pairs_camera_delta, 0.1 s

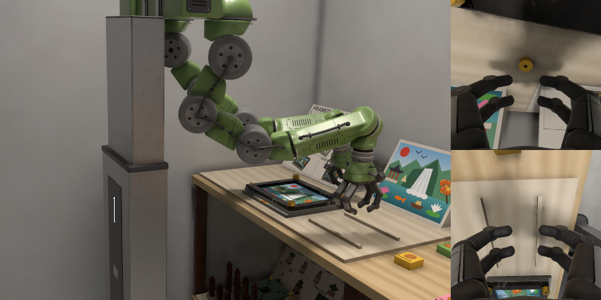R 370 174 1461, -3 97 22, -89 8 -45, 38, tips 19 -27 131, 18 27 131, -18 26 130, -18 -26 130. L 438 128 1842, 27 86 42, -58 -20 79, 38, tips 19 27 131, 18 -27 131, -18 -26 130, -18 27 130. Base. Camera 581, 3 -97 -22

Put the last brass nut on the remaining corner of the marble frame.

R: position x=+0 y=+0 z=+0 rotation rx=-0.1 ry=+0.0 rz=+0.0 grip=+1 thumb thumb_x=+0 thumb_y=-1 thumb_z=+0 index index_x=+0 index_y=+0 index_z=+0 middle middle_x=+0 middle_y=+0 middle_z=+0 ring ring_x=+0 ring_y=+0 ring_z=+0 | L: position x=-1 y=+22 z=+4 rotation rx=+0.1 ry=+0.1 rz=-0.6 grip=+1 index index_x=+0 index_y=+0 index_z=+0 middle middle_x=+0 middle_y=+0 middle_z=+0 ring ring_x=+0 ring_y=+0 ring_z=+0 | base forward=+0 left=+0 turn_left=+0.0
